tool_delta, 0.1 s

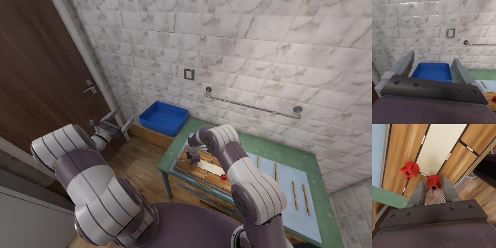R 50 745 405, 0 100 -1, 25 -1 -97, 45. L -326 423 491, 34 -7 94, 92 21 -32, 94. Base. Camera 823, 0 70 72, 100 0 0

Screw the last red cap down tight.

R500500501500499450500 L500500500 B500500500
